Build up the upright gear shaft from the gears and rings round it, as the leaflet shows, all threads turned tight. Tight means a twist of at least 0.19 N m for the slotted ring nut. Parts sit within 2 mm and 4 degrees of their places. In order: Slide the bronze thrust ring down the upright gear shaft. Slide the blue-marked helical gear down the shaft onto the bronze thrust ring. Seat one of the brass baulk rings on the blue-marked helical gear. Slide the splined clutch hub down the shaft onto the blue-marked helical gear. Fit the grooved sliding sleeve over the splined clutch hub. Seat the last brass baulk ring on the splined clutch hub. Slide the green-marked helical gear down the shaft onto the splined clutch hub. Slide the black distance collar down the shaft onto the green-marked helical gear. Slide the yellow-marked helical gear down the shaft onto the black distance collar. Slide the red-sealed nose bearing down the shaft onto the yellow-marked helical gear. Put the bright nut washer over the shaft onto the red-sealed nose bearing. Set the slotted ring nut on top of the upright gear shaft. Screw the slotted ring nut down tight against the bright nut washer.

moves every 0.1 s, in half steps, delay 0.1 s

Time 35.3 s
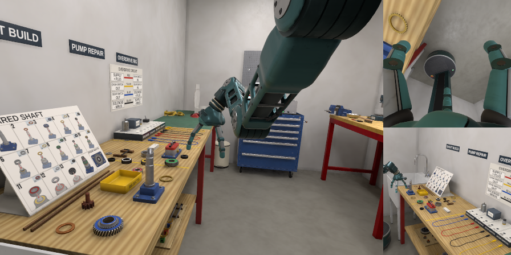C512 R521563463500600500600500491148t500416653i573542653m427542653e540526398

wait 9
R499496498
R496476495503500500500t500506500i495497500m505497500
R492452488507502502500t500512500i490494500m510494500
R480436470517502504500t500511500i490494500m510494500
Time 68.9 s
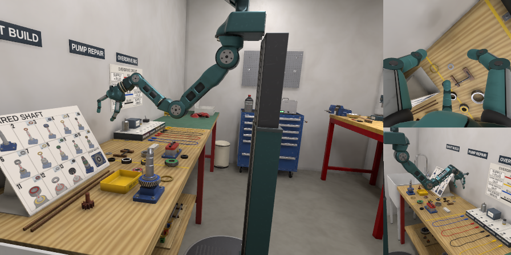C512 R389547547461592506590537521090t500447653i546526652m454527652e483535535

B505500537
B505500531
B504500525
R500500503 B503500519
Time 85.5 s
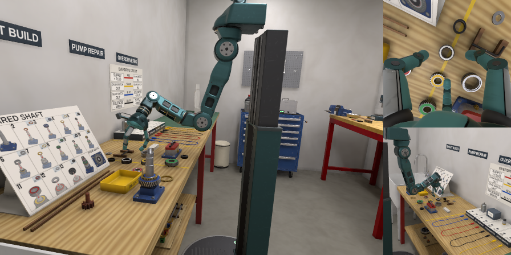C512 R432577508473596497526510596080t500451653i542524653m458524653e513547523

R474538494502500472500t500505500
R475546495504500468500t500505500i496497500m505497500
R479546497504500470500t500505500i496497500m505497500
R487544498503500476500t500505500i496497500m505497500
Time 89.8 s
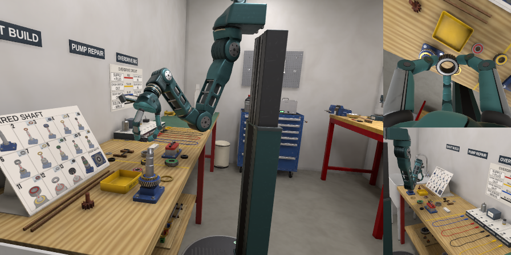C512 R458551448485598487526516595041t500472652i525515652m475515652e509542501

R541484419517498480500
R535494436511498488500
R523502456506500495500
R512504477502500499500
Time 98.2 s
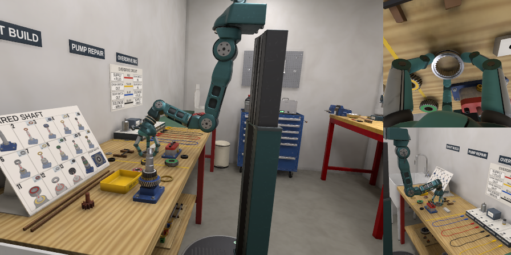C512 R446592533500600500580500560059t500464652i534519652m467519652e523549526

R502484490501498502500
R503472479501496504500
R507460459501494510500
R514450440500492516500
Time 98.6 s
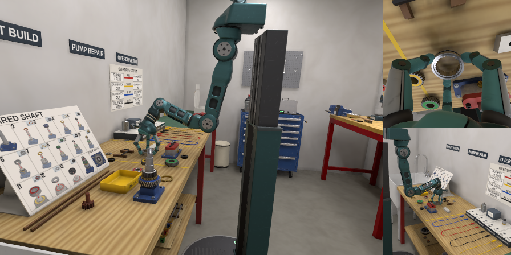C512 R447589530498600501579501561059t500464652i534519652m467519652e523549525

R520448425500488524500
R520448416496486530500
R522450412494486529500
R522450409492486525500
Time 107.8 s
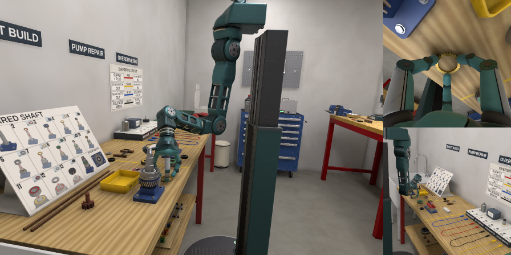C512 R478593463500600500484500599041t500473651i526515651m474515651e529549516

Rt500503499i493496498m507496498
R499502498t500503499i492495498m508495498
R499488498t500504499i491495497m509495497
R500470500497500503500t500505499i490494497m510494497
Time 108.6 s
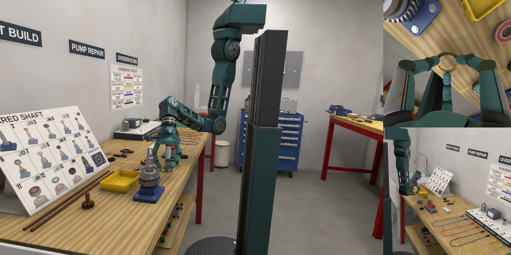C512 R478578461493599493484506599040t500474651i526515652m475514652e529550516

R495406478480500520500
R489404469482500516500
R485410455493500504500
R480420443506500492500
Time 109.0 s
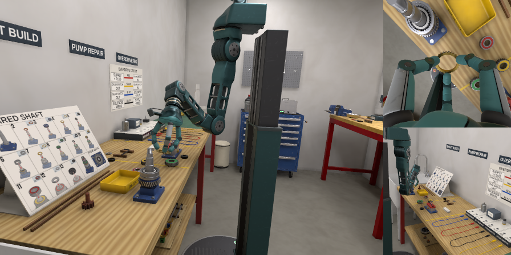C512 R476561456482597481483516597040t500474651i526515652m475514652e527549515

R474434427515500484500
R472448419520500480500
R471464414521500479500
R472478416520500483500
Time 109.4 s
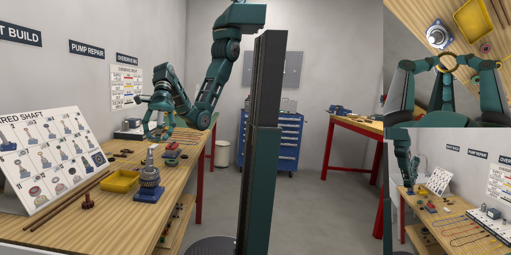C512 R471548439495600494485505599040t500474651i526515652m475514652e505538492

R478496435512500490500
R485508455
R492510478500500500500
hold
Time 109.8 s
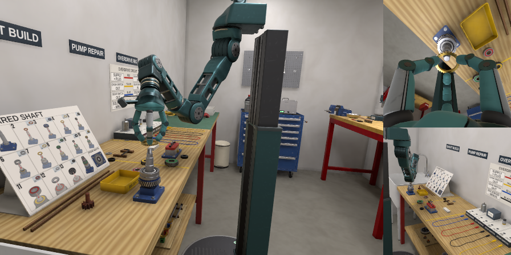C512 R468548429501600501485500599040t500474651i526515652m475514652e500532484

hold
hold
hold
hold
R501502502
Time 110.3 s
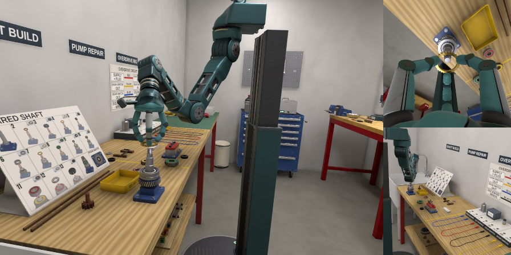C512 R468548429500600500485500599040t500474651i526515652m475514652e500531483

hold
hold
hold
R500516503
R500534503
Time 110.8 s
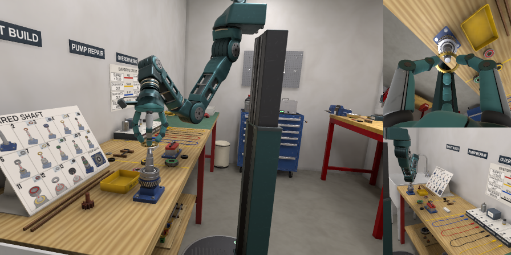C512 R468548429500600500485500599040t500474651i526515652m475514652e501532484

R500552503
R501558502
R501558502
R500552500
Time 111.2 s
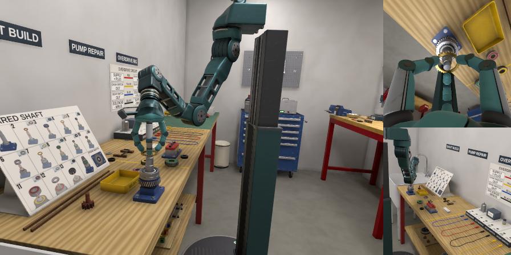C512 R468559429500600500485500599040t500474651i526515652m475514652e505536488

R500546500
R500538500
R500530500
R500522500
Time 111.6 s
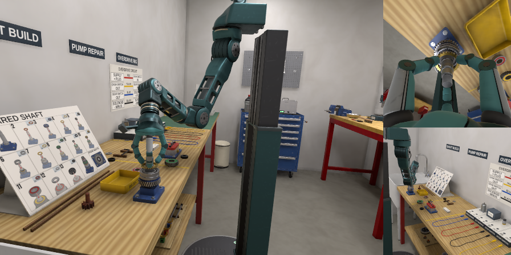C512 R468568429500600500485500599040t500474651i526515652m475514652e507538490

R501514502
hold
hold
R500498500
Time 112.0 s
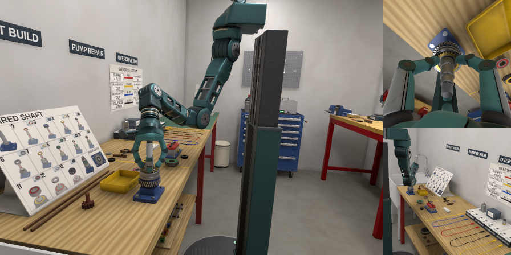C512 R468571429500600500485500599040t500474651i526515652m475514652e507538491

R500496500t500503498i492496497m507496497
Rt500497500i499499499m500500499
R500496500t500492501i504502501m496503501
Rt500492501i505503501m494503501
Rt500494501
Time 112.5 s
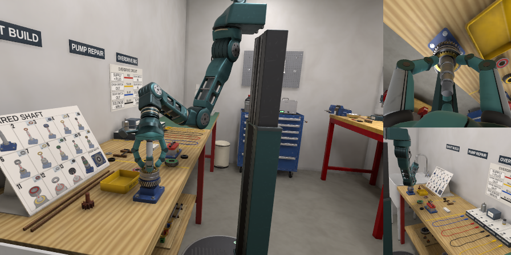C512 R468570429500600500485500599042t500471651i525515651m475515651e507538491

R500498500t500497501
R500480500t500493500i506504500m494504500
R500454500t500488500i511506500m489506500
R500426503498500501500t500484500i515508500m486508500
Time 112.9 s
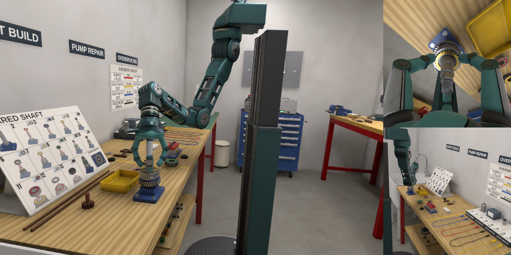C512 R468567429500600500485500599059t500462652i532519652m468519652e506537489

R501408510495500504500t500483500i515509500m485509500
R504408529489502509500
R506426550483502514500
R510456576480502517500
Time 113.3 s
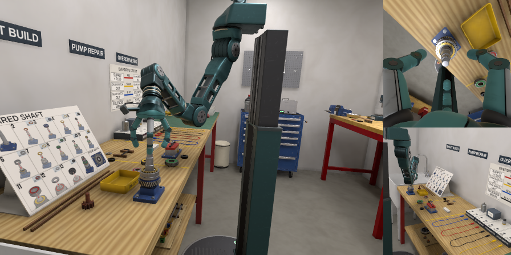C512 R468552432497600496485503599093t500445652i547527653m453527652e504536488

R510482594480504520500
R511504604480506520500
R512518606486508517500
R511530604495508512500
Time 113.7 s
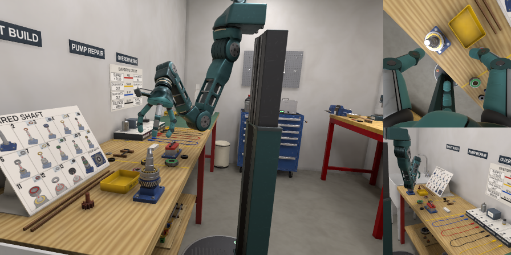C512 R470546452481596480487518597097t500443652i549528652m451528652e515546507

R511536601502508506500
R508540601506510500500
R508544601507510499500
R508546598511510501500
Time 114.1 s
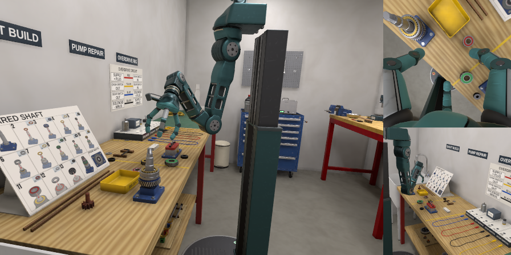C512 R471553471476595481491518598097t500443652i549528652m451528652e525549517

R510548597514512501500
R510550597513514502500
R510552594511514501500
R509554590508514501500
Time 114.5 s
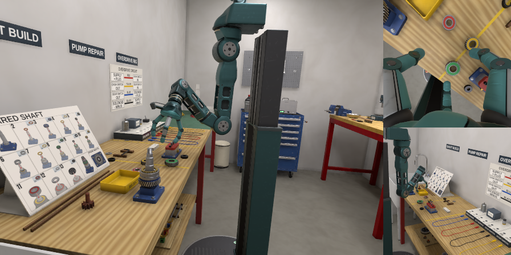C512 R473564494474596491501510600097t500443652i549528652m451528652e542550522

R507552584504512499500
R505546564502510499500
R503536543500506500500
R501520520501504502500
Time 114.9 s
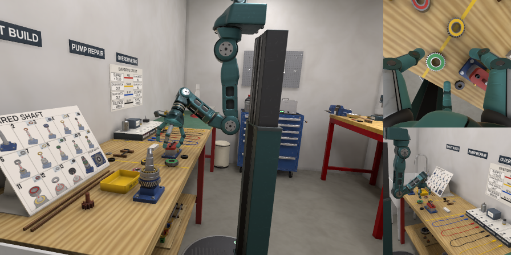C512 R475574509474596494508508599097t500443652i549528652m451528652e550549519

R501506507
hold
hold
R507512483502500490500t500506500i496497500m505497500
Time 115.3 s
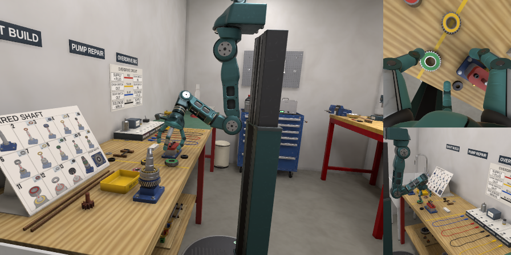C512 R475575511473596495510508599097t500443652i549528652m451528652e551549519

R515524468504500480500
R520536459505500472500
R519544457505500469500t500505500i496497500m504497500
R514548467505500472500t500505500i496497500m504497500
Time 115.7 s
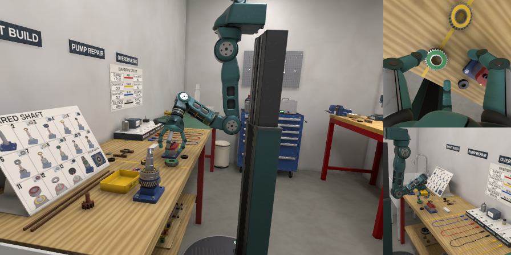C512 R478581505487599498510503599087t500448652i545526652m455526652e548549522

R510546481503500479500t500505500i496497500m504497500
R503540492501500489500t500505500i496498500m504498500
R502534499t500505500i496498500m504498500
R502522499t500505500i496498500m504498500
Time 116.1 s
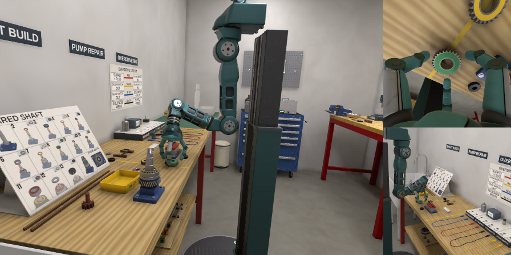C512 R480590501500600501511499599076t500455652i541523652m460523652e546550522

Rt500505500i496498500m504498500
R500500500t500505500i496497500m504498500
Rt500505500i496497500m504498500
Rt500505500i496497500m504498500
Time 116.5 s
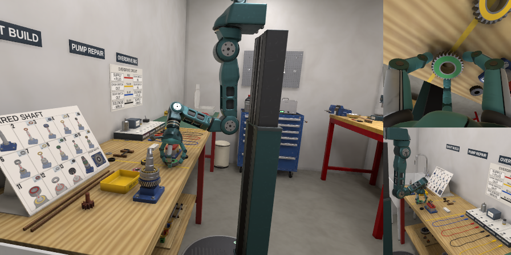C512 R480592501500600501511499599066t500460652i537521653m464521652e546550522

Rt500499500i496497500m504498500
Rt500501500i499499500m501499500
Rt500514496i484491495m516491495
Rt500527490i470482486m530482486
Rt500534485i460477477m539477477
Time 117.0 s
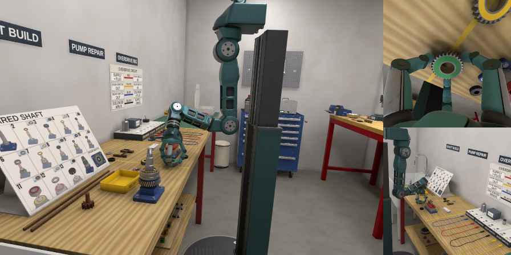C512 R480592501500600500510500599059t500463652i533519652m467519652e546550522

hold
Rm538478478
Rt500531486m538478479
hold
R500496500
hold
R499496498
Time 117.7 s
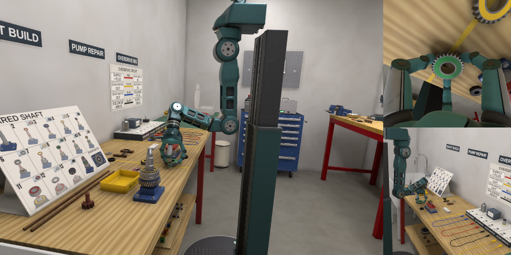C512 R480592501500600500510500599057t500464652i533519652m468519652e546550522

hold
hold
hold
R500482497
R499464493498500501500
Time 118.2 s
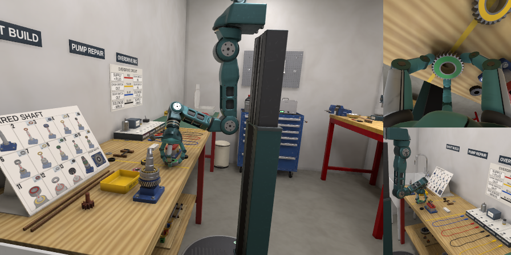C512 R480592501500600500510500599057t500464652i533519652m468519652e546550522

R497446481497500508500
R497432466493500514500
R494426447490498519500
R491426434486498523500
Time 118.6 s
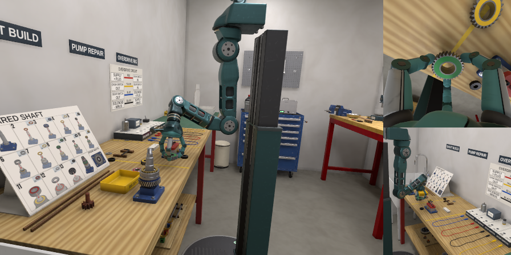C512 R480582497495600498510503599057t500464652i533519652m468519652e545550523

R490430427483498523500
R487432421483498520500
R483436417485498513500
R482440412487498506500
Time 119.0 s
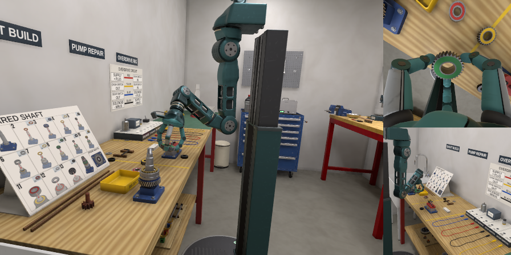C512 R477566480478597486507516598057t500465651i533519652m468519652e540550523

R483442409490498501500
R483444407495498497500
R481448405501500489500
R480450404507500483500
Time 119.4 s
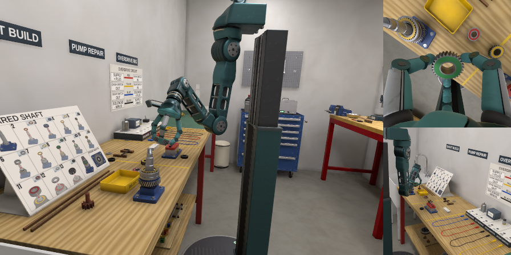C512 R473556463478596481506521598057t500465651i533519652m468519652e528549516

R480454404514500480500
R480458406520500477500
R481468408520500480500
R484476411518500484500
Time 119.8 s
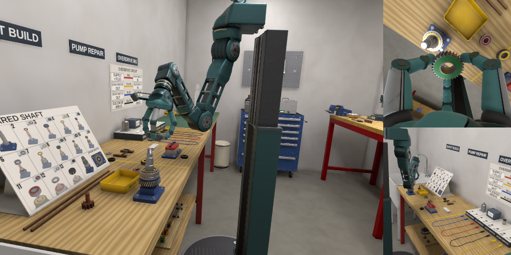C512 R470547443492599491509510599057t500465651i533519652m468519652e509541496

R489498433511500491500
R493514461505500496500
R497514487
R499502498
